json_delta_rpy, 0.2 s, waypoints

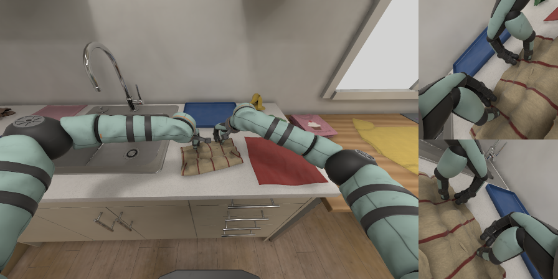R 606 -44 934, -2 5 -100, 83 55 1, 13, tips 11 26 104, 19 53 106, 3 51 105. L 575 55 935, 1 -5 -100, -100 5 -1, 11, tips 12 -27 104, 19 -50 106, 3 -51 105. Base. Head 0 35. Camera 154 0 1364, 73 0 -68, 0 -100 0

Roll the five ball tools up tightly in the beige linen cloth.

{"right": {"position": {"x": -0.2, "y": 0.1, "z": -0.2}, "rotation": {"roll": -0.3, "pitch": -0.6, "yaw": 0.5}, "grip": 0.25, "thumb": {"thumb_x": 1.0, "thumb_y": -4.4, "thumb_z": 0.5}, "index": {"index_x": -0.8, "index_y": 3.1, "index_z": 0.1}, "middle": {"middle_x": 0.0, "middle_y": 4.4, "middle_z": 0.0}}, "left": {"position": {"x": -1.1, "y": -0.4, "z": -0.1}, "rotation": {"roll": 0.5, "pitch": -0.2, "yaw": -0.5}, "grip": 0.25, "thumb": {"thumb_x": 0.7, "thumb_y": 4.0, "thumb_z": 0.0}, "index": {"index_x": -1.0, "index_y": -5.8, "index_z": -0.4}, "middle": {"middle_x": 0.0, "middle_y": -4.8, "middle_z": 0.0}}, "base": {"forward": 0.1, "left": -0.1, "turn_left": 0.0}}
